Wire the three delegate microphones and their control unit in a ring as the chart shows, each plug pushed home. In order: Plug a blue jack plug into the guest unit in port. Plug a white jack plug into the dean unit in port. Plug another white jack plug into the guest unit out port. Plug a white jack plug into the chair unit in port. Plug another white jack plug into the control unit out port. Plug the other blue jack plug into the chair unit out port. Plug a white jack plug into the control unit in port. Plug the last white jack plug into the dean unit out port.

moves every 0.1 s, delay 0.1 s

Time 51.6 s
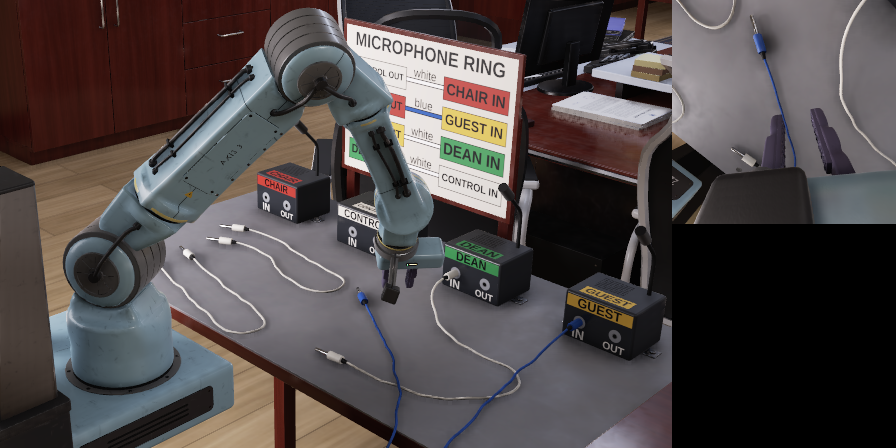C523 R521688615490589544597500522028e492579555

R474503460501471501500
R474502460501470500500
R475503461501471500500
R478509464500474501500
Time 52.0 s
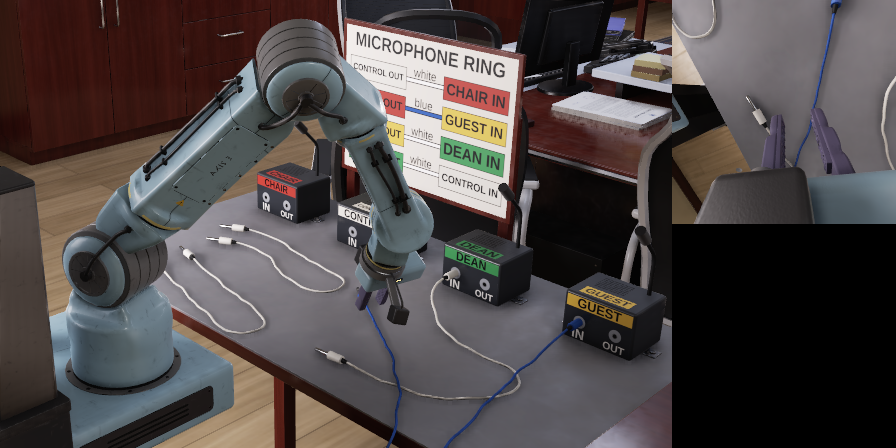C523 R510689598472589536579499562028e489580543

R481517470500478501500
R488521480500485501500
R495520491
R499513499
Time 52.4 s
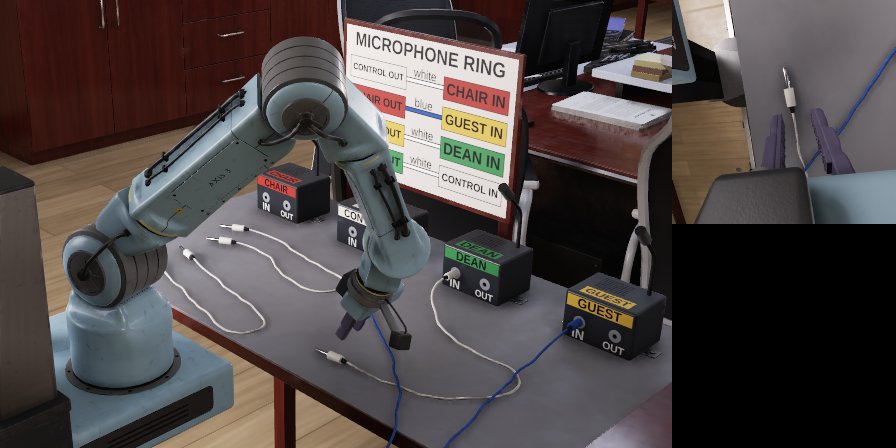C523 R504697589464589529563500578028e492585538

hold
R500501500
hold
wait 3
R498506502
